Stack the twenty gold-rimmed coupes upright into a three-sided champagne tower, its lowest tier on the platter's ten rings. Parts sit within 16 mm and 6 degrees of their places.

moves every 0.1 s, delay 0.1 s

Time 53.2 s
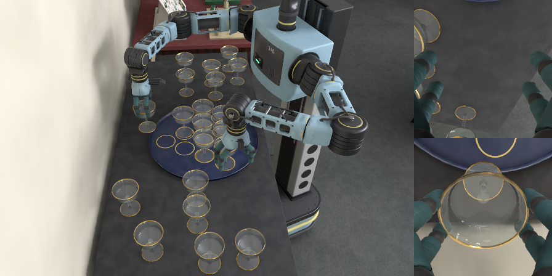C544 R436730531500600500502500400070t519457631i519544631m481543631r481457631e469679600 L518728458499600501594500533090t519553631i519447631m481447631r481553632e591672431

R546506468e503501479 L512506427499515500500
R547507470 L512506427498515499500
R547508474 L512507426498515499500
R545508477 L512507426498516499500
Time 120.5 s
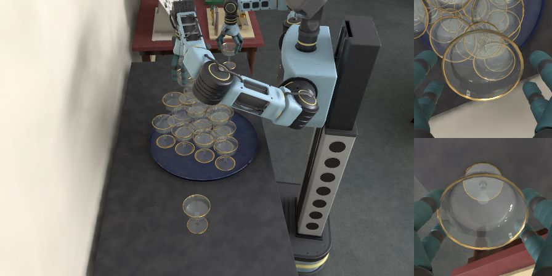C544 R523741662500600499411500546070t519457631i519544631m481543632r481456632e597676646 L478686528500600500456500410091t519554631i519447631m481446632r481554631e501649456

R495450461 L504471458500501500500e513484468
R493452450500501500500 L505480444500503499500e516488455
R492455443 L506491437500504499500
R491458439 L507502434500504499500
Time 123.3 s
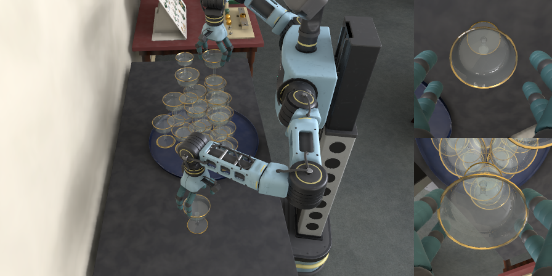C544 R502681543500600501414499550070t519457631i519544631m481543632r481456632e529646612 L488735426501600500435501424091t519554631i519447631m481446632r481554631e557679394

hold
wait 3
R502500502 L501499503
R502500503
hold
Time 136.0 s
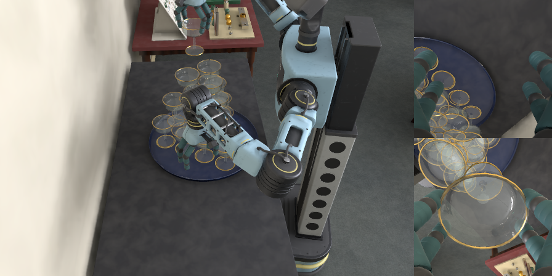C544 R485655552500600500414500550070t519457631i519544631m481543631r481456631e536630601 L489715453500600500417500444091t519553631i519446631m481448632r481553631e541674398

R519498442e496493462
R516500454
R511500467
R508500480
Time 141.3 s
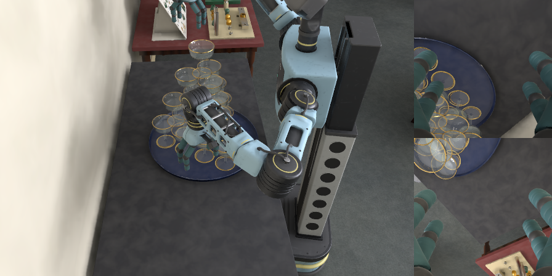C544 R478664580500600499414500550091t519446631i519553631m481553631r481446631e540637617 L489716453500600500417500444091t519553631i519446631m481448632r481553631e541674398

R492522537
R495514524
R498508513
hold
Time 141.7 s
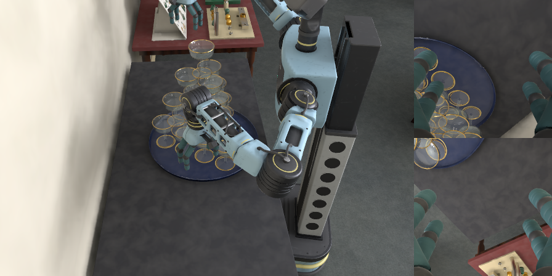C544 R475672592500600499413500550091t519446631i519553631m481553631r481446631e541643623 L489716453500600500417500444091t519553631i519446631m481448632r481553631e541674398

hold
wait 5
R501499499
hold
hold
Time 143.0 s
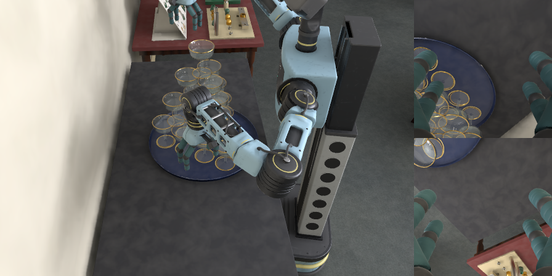C544 R475673594500600500414500550091t519446631i519553631m481553631r481446631e541643624 L489716453500600500417500444091t519553631i519446631m481448632r481553631e541674398

hold
hold
hold
hold
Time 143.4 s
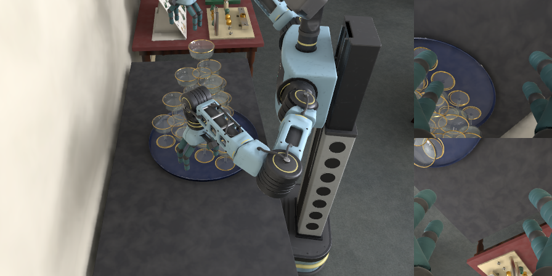C544 R475673594500600500414500550091t519446631i519553631m481553631r481446631e541643624 L489716453500600500417500444091t519553631i519446631m481448632r481553631e541674398

done
